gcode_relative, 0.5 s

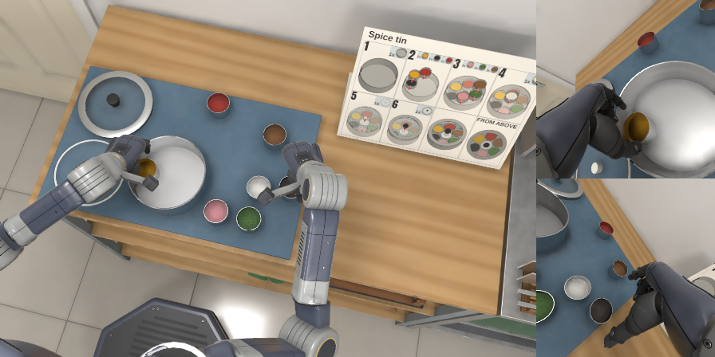R 540 -298 151, 0 0 -100, 88 47 0, 72, tips 15 -12 123, 15 105 124, 6 43 75, -10 40 67, -22 39 60. L 502 56 88, 0 0 -100, -100 -2 0, 41, tips 15 -9 125, 15 -85 126, 6 -43 74, -10 -40 66, -22 -39 60. Base. Camera 164 -326 1212, 31 7 -95, 23 -97 0

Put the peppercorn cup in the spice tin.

T1 G91 G1 X0.0 Y0.0 Z0.0 A0.0 B0.0 C0.0 S71.8
T2 G91 G1 X-0.5 Y-0.1 Z-24.7 A0.0 B0.0 C0.0 S33.7
T2 M100 (thumb) -0.2 -4.2 0.0
T2 M100 (index) 0.0 5.2 0.0
